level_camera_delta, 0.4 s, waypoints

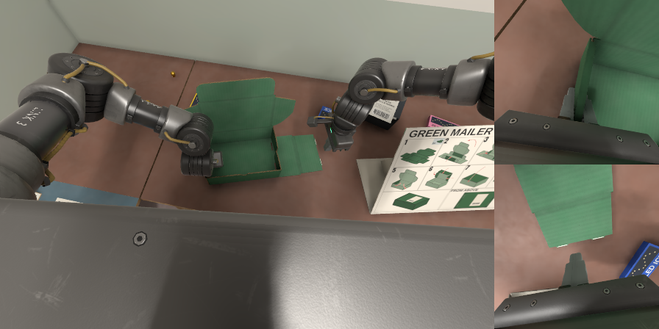R 267 687 371, 0 100 0, -12 0 99, 0. L -134 718 337, -5 90 44, 99 0 12, 10. Base. Camera 743, 0 91 41, 100 0 0

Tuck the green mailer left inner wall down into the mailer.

R507514508500500500500 L495512499504501501499 B500500500
